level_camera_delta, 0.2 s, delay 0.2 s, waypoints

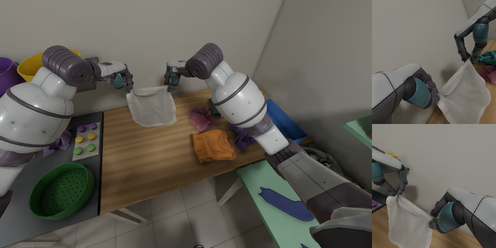R -74 410 546, -34 94 7, -36 -20 91, 0, tips 22 50 154, 32 66 155, 4 59 154. L -263 401 522, 4 98 22, -22 22 -95, 0, tips 25 -57 152, 30 -75 153, 8 -66 156. Base. Head -7 51. Camera 694, 0 78 63, 100 0 0

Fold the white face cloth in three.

R500530510499500501501t504537483i496475488m503490495 L495530505502501500500t501471485i499517493m499515492 B500500500
